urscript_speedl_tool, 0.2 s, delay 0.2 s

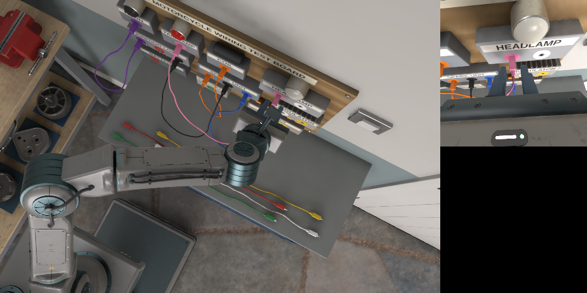R 125 972 243, 37 65 66, 88 -1 -48, 23. Base. Camera 1335, 0 99 16, 100 0 0

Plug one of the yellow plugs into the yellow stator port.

speedl(in_tool([-0.155, 0.034, -0.156, -0.51, 0.02, 0.43]), a=5)
rq_move(201)
set_base([0.000, 0.000, 0.00])
